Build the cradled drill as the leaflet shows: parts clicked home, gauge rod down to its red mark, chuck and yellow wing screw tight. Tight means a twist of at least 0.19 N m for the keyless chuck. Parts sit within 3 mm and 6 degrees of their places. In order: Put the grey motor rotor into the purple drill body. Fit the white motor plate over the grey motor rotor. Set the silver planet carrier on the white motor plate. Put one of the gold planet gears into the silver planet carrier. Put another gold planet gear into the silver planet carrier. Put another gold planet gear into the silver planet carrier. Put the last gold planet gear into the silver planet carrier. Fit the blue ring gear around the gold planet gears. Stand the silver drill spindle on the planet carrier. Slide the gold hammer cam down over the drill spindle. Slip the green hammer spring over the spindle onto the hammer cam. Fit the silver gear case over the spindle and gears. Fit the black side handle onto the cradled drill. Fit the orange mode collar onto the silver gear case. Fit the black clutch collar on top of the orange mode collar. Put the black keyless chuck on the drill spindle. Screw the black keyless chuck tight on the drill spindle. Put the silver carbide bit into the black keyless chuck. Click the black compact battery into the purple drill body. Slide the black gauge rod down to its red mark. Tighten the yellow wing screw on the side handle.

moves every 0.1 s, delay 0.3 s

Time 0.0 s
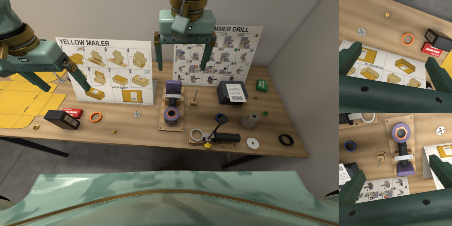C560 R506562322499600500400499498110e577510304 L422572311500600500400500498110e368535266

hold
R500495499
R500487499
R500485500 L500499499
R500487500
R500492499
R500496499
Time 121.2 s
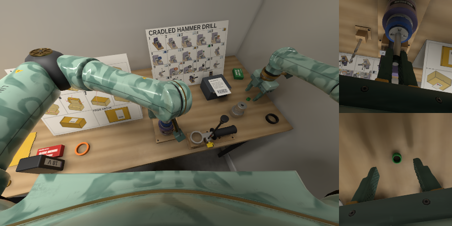C560 R607632353500600500523500403060e615556284 L495603310493591541401500484011e429551307

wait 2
L499487499
L498475500e500479503
L492467504e492474502
L482466507e482474499
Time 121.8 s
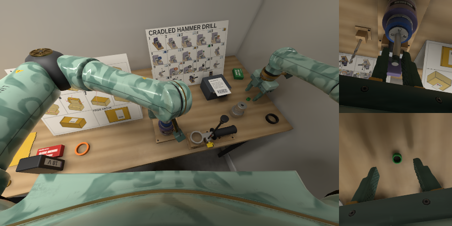C560 R607632353500600500523500403060e615556284 L495603309493591541401500484022e429549307

L468470512e466481494
L457478515500500500516e454492488
L451486515e447501483
L448492512e447506477
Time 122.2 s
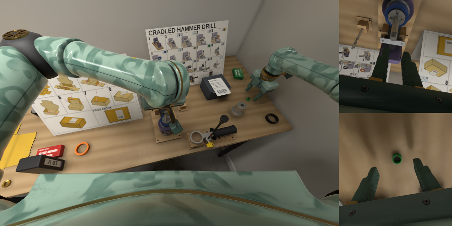C560 R607632353500600500523500403060e615556284 L489589312493591541401500484022e420540307

L447496510499500501500e447509472
L447498507498500500500e449511466
L446501504496498500500e451511462
L446504501495496500500e457508460
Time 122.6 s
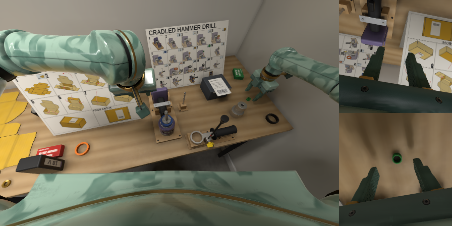C560 R607632353500600500523500403060e615556283 L468583318494591541401500484038e397542297

L446506498495493499500e461505457
L446507495495491499500
L447508493495490499500
L447510490495490499500
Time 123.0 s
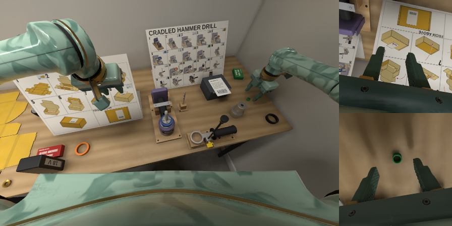C560 R607632353500600500523500403060e615556284 L445584319493594535402500480038e378546279

L448511488495491499500
L449512485495493499500
L451513483495496498500
L452514481495499498500
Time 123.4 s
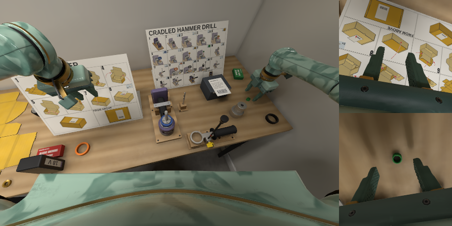C560 R607632353500600500523500403060e615556284 L424588316491596527405500468038e368545264

L453515479495503498500
L454516477495507498500
L456516475495510498500
L457517473495513499500
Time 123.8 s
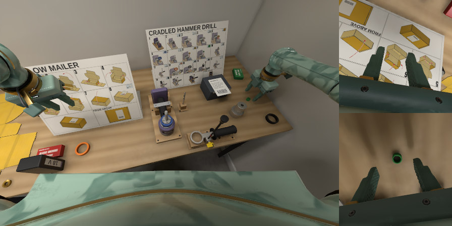C560 R607632353500600500523500403060e615556284 L400594308493598518407500463038e360537237

L458518471495515499500
L460518470495515499500e504490474
L461518468495514500500e504493477
L462519467495513500500e504494481
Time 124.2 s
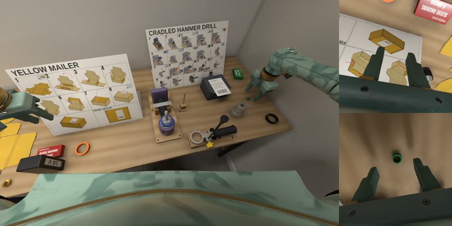C560 R607632353500600500523500403060e615556284 L380602297498599512402500478038e361529222

L463520465495511500500
L464521464495508501500
L466521463497504501500
L467521463
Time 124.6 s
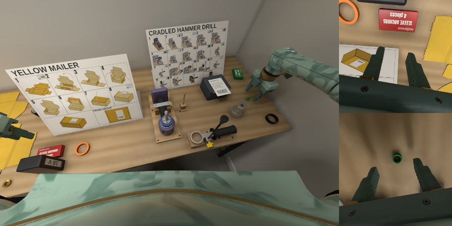C560 R607632353500600500523500403060e615556284 L363610282501600504400501498038e363526213

L469522462
L471522461e504503486
L474522463
L478521467
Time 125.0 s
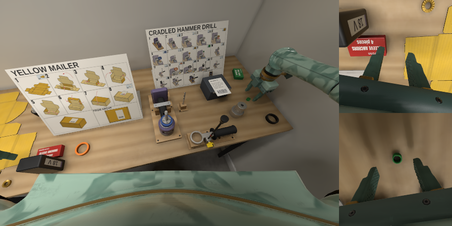C560 R607632353500600500523500403060e615556284 L348620266501600500400500503038e364524208

L485517477
L492512486
L497506494
hold
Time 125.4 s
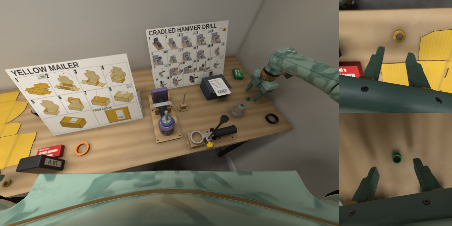C560 R607632353500600500523500403060e615556284 L338629251501600500400501503038e365526205

hold
hold
hold
L504506502
L507513503
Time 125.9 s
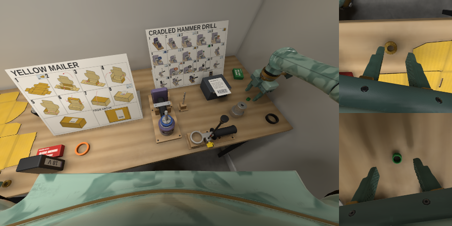C560 R607632353500600500523500403060e615556284 L337632249500600500400500504038e365527205

L505515503
L503514502
L501512500
L501509499
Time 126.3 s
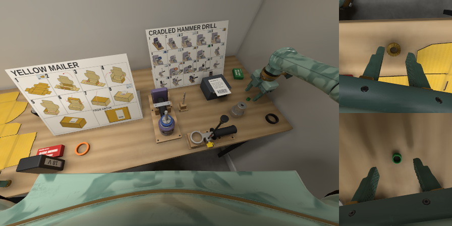C560 R607632353500600500523500403060e615556284 L339636250500600500400500504038e364528208

L500505500
hold
hold
hold
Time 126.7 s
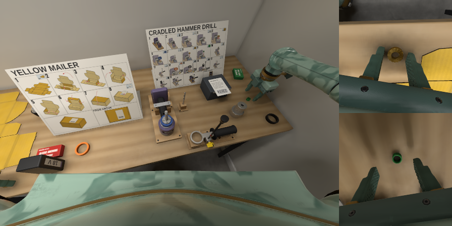C560 R607632353500600500523500403060e615556284 L339640250500600500400500504038e363530210

L500500500
L500499500500500500462
hold
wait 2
L501497500
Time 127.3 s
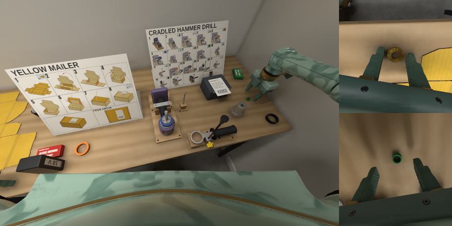C560 R607632353500600500523500403060e615556284 L339640250500600500400500504023e363530210

L501488501
L502478503
L509470511e505491487
L518466522
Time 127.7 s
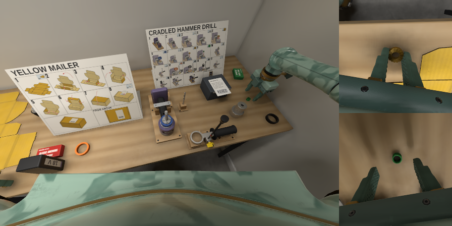C560 R607632353500600500523500403060e615556284 L339638250500600500400500504023e364529209

L524466529
L527468531
L530470532
L532472531500501499500
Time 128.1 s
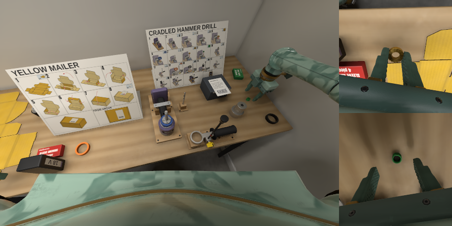C560 R607632353500600500523500403060e615556284 L346624259499600500400499503023e365524205

L533473531
L534473531500501499500e496503513
L535474529e495507515
L536475528
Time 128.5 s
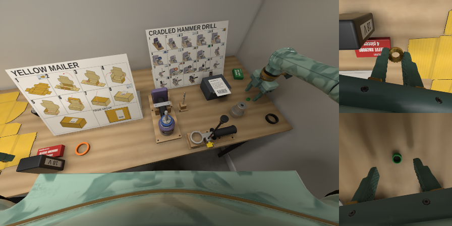C560 R607632353500600500523500403060e615556284 L359612272500600500400500504023e364522209

L537476527
L538477526
L540477526
L541477525
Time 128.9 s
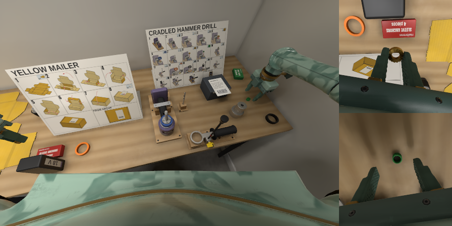C560 R607632353500600500523500403060e615556284 L374601285500600500400500504023e362525217

L541478523
L542479521
L543479520499499500500
L545480520
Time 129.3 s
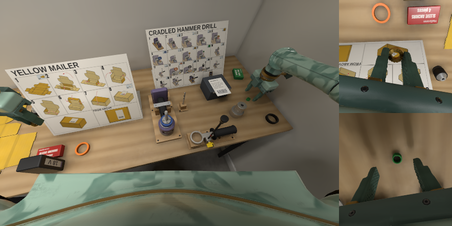C560 R607632353500600500523500403060e615556284 L392591296500600500400500504023e360532231

L545481519e514518555
L546482516
L547482514
L548484513
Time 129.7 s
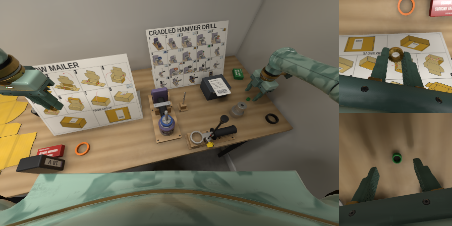C560 R607632353500600500523500403060e615556284 L412582305500600500400500504023e364543253

L548485511
L550486509
L550488507
L551491505501500500500
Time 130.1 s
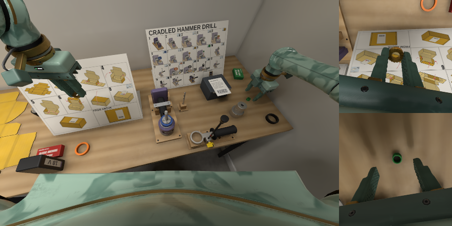C560 R607632353500600500523500403060e615556284 L432575311500600500400500503023e374541275

L551493503
L552496501
L552500499
L552504497
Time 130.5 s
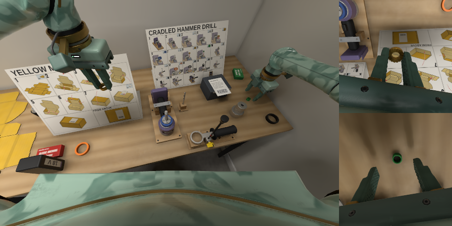C560 R607632353500600500523500403060e615556284 L452571313499600500400499504023e385537288

L551509494e545506522
L549516492
L544525491
L537533491
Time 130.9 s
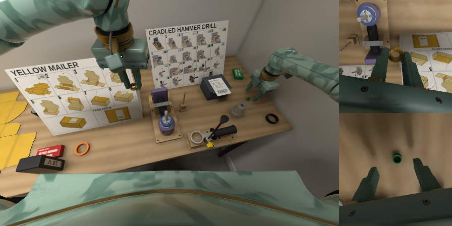C560 R607632353500600500523500403060e615556284 L477572312499600500400499503023e408533303

L526538492e523533504
L516539495e513537499
L507531497e505530497
L501520498
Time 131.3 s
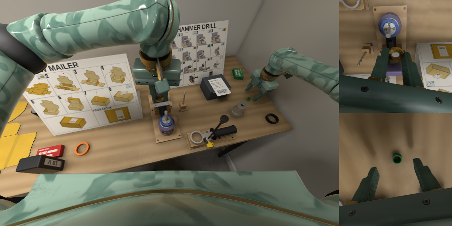C560 R607632353500600500523500403060e615556284 L493585309499600500400499503023e422543307

L500510499
hold
hold
hold
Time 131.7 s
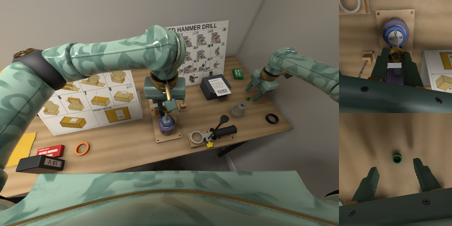C560 R607632353500600500523500403060e615556284 L495595308500600500400500503023e424552306

L499500499
L499502499
L500505499499500500500
L500505499
L500505499
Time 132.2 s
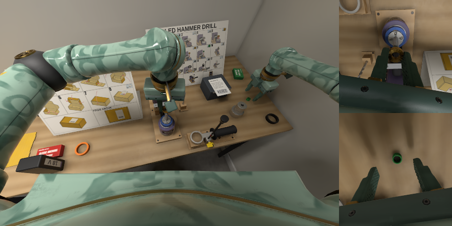C560 R607632353500600500523500403060e615556284 L495595308500600500400500503023e424552306

L500505499
L500505499
L500504500
L500503500
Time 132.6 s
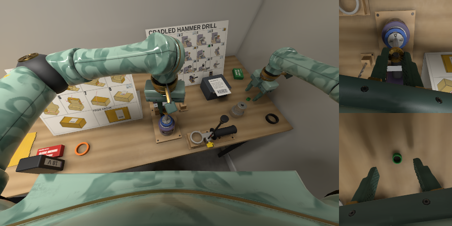C560 R607632353500600500523500403060e615556284 L495598308500600499400500503023e424554306

hold
hold
hold
L500507499
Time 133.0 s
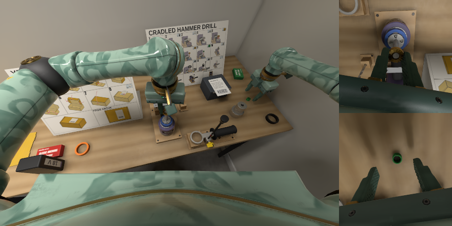C560 R607632353500600500523500403060e615556284 L495600308500600499400500503023e424555305

L500515499
L500519500e500520494
L500520500
L500519499
L500516499
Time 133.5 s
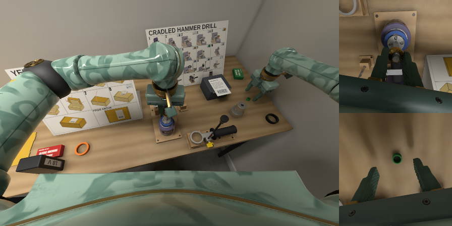C560 R607632353500600500523500403060e615556284 L495603308500600499400500503023e424557305

L499512500
L499508500500500500510
L500503500
hold
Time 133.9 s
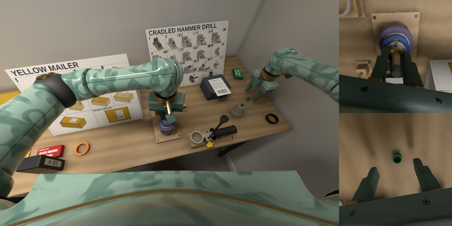C560 R607632353500600500523500403060e615556284 L495611308500600499400500503023e424565302

L500500499
hold
hold
R501507498500500500470
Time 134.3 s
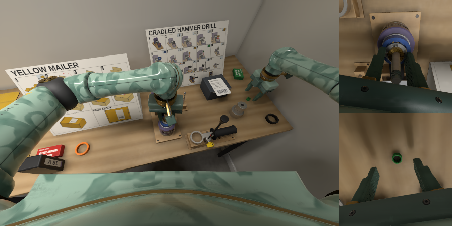C560 R607632353500600500523500403060e615556284 L495613308500600499400500503033e424566302

R502514497
R502517498
R501516499
R500513499
R500509500
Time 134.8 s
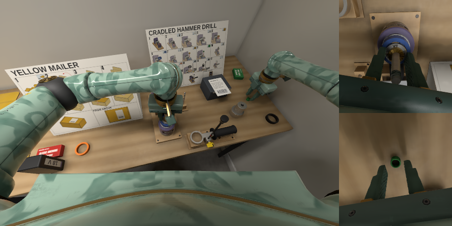C560 R607637352500600500523500403030e614558284 L495613308500600499400500503033e424566302

R501505500
hold
hold
hold
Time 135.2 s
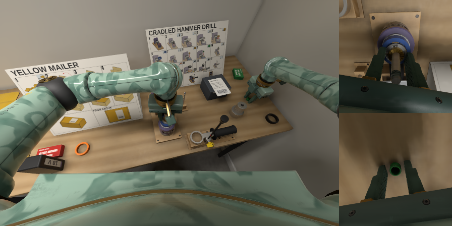C560 R608641352500600500523500403030e613560284 L495613308500600499400500503033e424566302

R500500500 L500488500
R499499499501500500470 L500476500
L500467500e500475509
R500497500 L499463499e500473508
R500488500500501500500 L494465498e495472506
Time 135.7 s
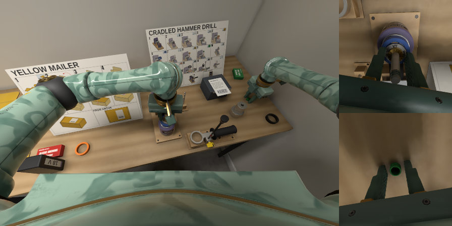C560 R608641352500600500523500403030e613560284 L495610308500600499400500503033e424562303

R497477498500504500500 L486471496499500500500e487475503
R488467494500509500500 L471483492497500500500e472486496
R478461490500514500500 L457494488496500500500e459496488
R468463486499517500500 L450504486496500500500e453504481
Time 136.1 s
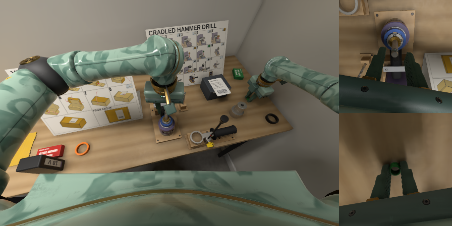C560 R607639352500600500523500403018e613559284 L494597308500600500400500503033e423553306

R461468484499518501500 L449511485496500501500e451510476
R458473483499517501500 L450514486497500501500e453511472
R457477482499517501500 L451516486497500501500e454511467
R455479481499517501500 L451517486496500501500e457511463
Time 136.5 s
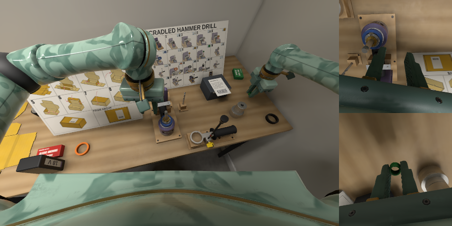C560 R597623348501600501501501400018e620551280 L475594303501600495400501503033e402552298

R454481481499517500500 L451518486496500500500
R453482480499518500500 L451520487496500500500
R454483481499518501500 L452521487496500501500
R453485481499517501500 L453521487497500501500
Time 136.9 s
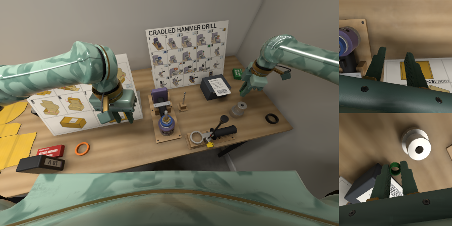C560 R578613340500600501475501403018e619546281 L454600297500599490400501503033e382556282

R453486481499517500500 L454522488497500501500
R453486481500517500500e481485520 L455523488497500501500
R453486481500517501500 L455524488497500500500
R454487480499518501500 L456526488497500500500
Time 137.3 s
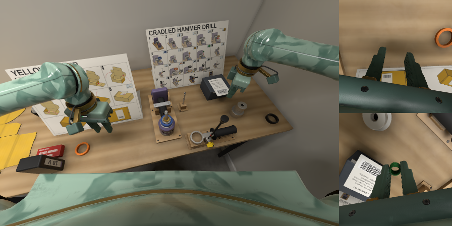C560 R558606332500600500451500413018e614542288 L433610291500599484400501503033e369556262

R453488480499518500500 L457527488497500500500
R453489481500517500500 L461527489497500500500
R453489482500517501500 L466524491498500501500
R454490481500517501500 L475518493498500501500
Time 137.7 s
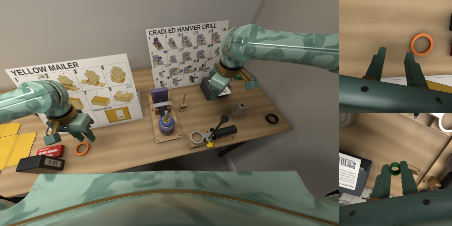C560 R538600324500600500430500429018e603535297 L414621286500598479400501503033e363550247

R454491481500517500500 L485512495
R453492481500518500500 L493506498
R454493482500517501500
R458496483500515501500
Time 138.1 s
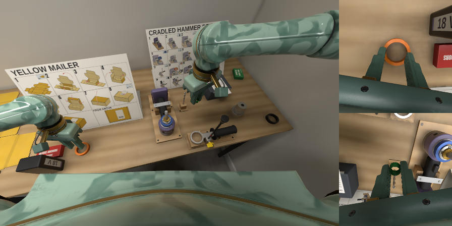C560 R518595316501600500414501449018e586528305 L401630282499597476400500503033e362548242

R465499486500513501500
R478503491500509501500
R490507496500504501500
hold
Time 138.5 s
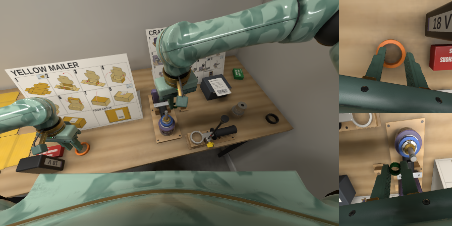C560 R499593308501600500404501471018e568522309 L400631282499597476400500503033e362548242

R500502499
R500500499500500500500
hold
hold
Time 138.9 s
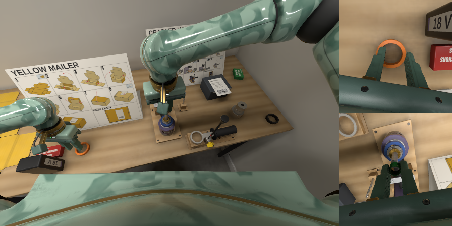C560 R494595306500600500403500477018e565523309 L400631282499597476400500503033e362548242

R501501501
R501503502
R501505501499500500500e502507501
R501505500e501508501
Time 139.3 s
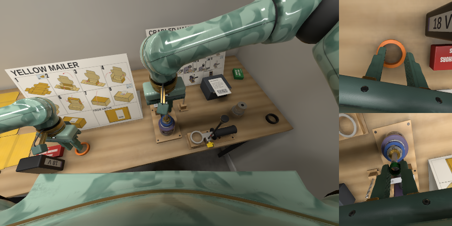C560 R494596306500600500403500477018e565523309 L400631282499597476400500503033e362548242

R501505500
R500504500
R500505500
R500505500
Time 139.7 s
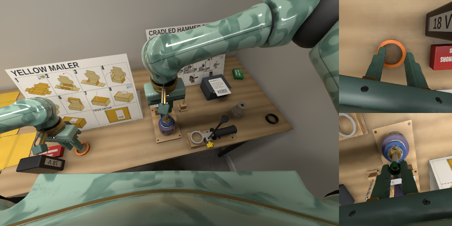C560 R494598307500600499403500477018e566526310 L400631282499597476400500503033e362548242

hold
hold
hold
R500509499
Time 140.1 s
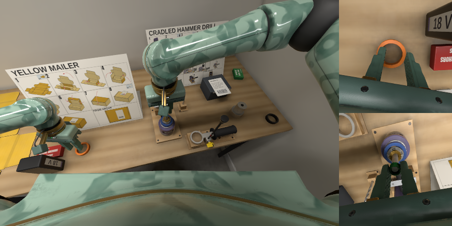C560 R494600307500600499403500477018e565527310 L400631282499597476400500503033e362548242

R500518499
R500522500
R501521500
R501516499
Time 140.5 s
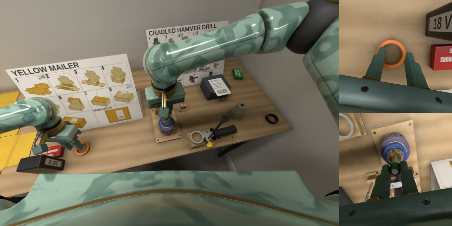C560 R494603307500600499403500477018e565528310 L400631282499597476400500503033e362548242

R500510499500500500510
R500505500500500500508
hold
hold
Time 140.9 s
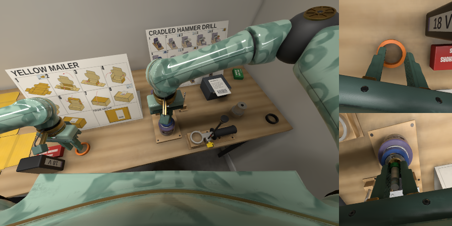C560 R494611307500600499403500477028e564535310 L400631282499597476400500503033e362548242

hold
hold
R500489499
R500477499
R500467500
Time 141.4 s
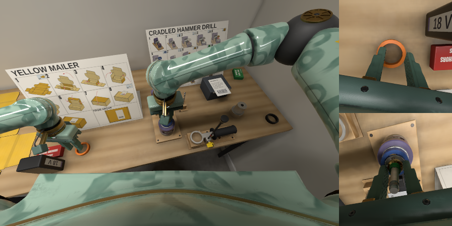C560 R494612307500600499403500477026e564535310 L400631282499597476400500503033e362548242

R502464500
R510468502500501500500
R520476504500503500500e522485495
R533487508500503500500e534496494
